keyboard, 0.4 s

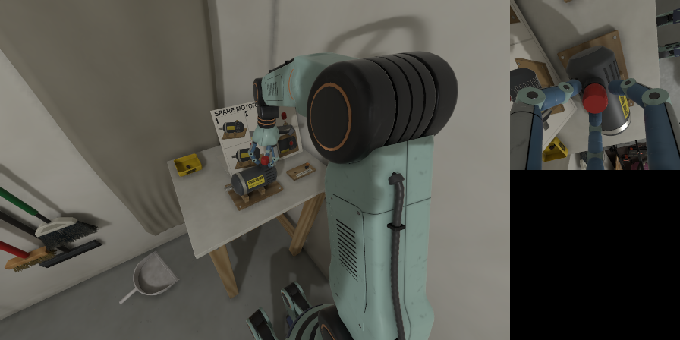R 39 418 504, 1 100 -1, -34 0 -94, 39, tips 0 -28 146, 23 14 146, -24 14 146. Base. Head -32 43. Camera 558, 0 68 73, 100 0 0

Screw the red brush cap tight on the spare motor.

> e1 x11 thumb 0 7 0 index -6 -4 1 middle 5 -3 0
